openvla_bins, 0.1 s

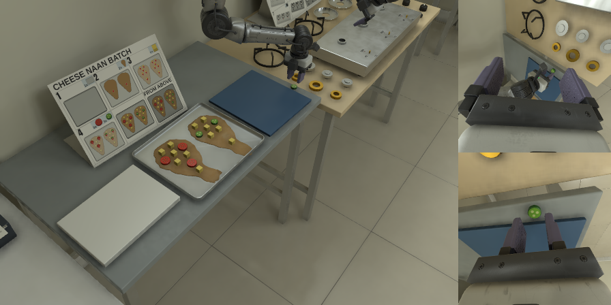R 264 -302 1687, -1 69 72, 80 44 -41, 34. L 456 -531 1580, -55 16 82, 53 82 20, 94. Base. Camera 1065, 1 -69 -72

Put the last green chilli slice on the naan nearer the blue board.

128 134 134 128 128 128 93 128 128 128 128 128 128 255 128 128 128
